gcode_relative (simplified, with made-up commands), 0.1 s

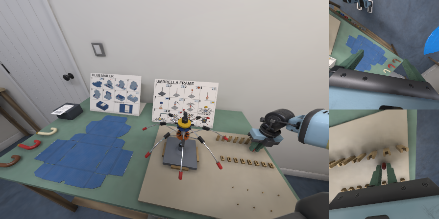R 423 -548 856, 0 1 -100, -37 -93 -1, 15. L 371 466 1292, 0 0 -100, 0 100 0, 110. Base. Head -12 36. Camera 186 -18 1358, 79 -17 -59, -21 -98 0

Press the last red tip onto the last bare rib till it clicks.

T1 G91 G1 X0.0 Y0.0 Z0.0 A0.0 B0.0 C0.0 S10.9
